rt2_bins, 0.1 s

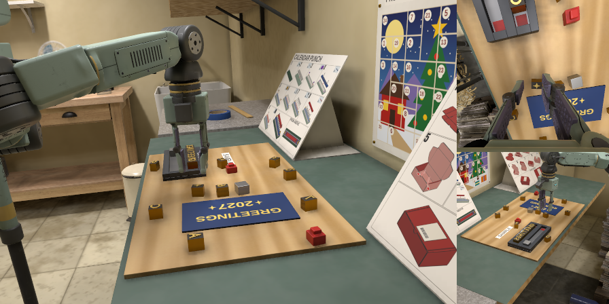R 600 -71 936, 0 1 -100, 98 -21 0, 34. Camera 584 -831 1177, 12 95 -28, 99 -14 -7

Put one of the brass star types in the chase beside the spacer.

0 128 124 122 127 129 126 183
